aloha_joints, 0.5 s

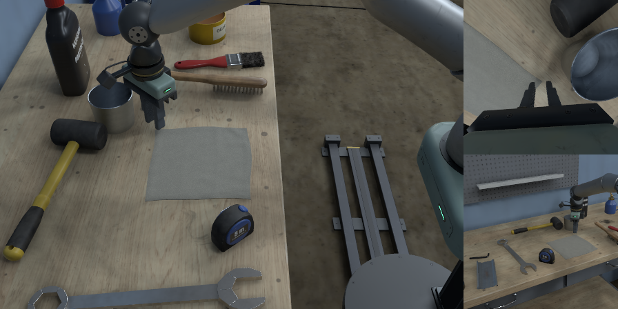R joints 15 54 19 61 -16 67 -44, 708 -69 933, 0 0 -100, 73 -68 0, 22. Torso joints 519. Camera 533 699 1600, 1 -71 -71, -100 -2 0
[0.263, 0.949, 0.326, 1.058, -0.285, 1.175, -0.776, 0.20, 0.519]

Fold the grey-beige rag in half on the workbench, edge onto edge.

[0.276, 0.956, 0.355, 1.067, -0.313, 1.165, -0.757, 0.20, 0.518]
